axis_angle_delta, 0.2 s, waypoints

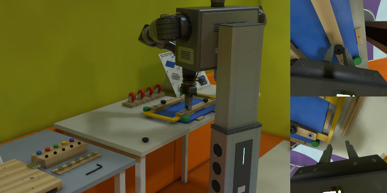R 453 -360 142, 0 0 -100, 82 -57 0, 43. L 282 -23 58, 0 0 -100, -98 22 0, 29. Base. Camera -1431 1272 727, 83 -49 -28, -51 -86 0

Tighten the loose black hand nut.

right position: 0.0 0.0 0.0
left position: -0.1 0.0 0.1; rotation: 0.00 0.00 -1.00 10.0; gripper: 2.0
base: 0.0 0.0 0.0
